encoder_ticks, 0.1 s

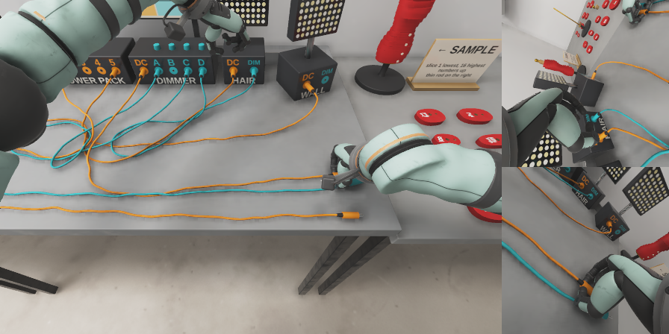R joints 71 66 -53 127 76 -103 108, 531 -175 797, 0 0 -100, 100 -2 0, 0, tips 14 29 89, 16 47 91, 5 36 56. L joints 110 33 -63 41 119 -74 -32, 757 48 944, 33 9 -94, -25 97 0, 8, tips 15 -25 90, 15 -55 91, 5 -36 62. Torso joints 113. Base. Head 0 34. Camera 244 -1 1204, 61 0 -79, 0 -100 0
2854,2796,1448,3498,2912,880,3278,0,14,29,89,16,47,91,5,36,56,3301,2421,1333,2512,3407,1209,1683,8,15,-25,90,15,-55,91,5,-36,62,113,0,0,2048,2047,2434

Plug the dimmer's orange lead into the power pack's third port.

2853,2795,1448,3497,2911,881,3277,0,18,50,77,20,28,77,5,36,54,3301,2421,1333,2511,3407,1209,1682,8,15,-25,90,15,-54,91,5,-36,62,113,0,0,2048,2045,2432
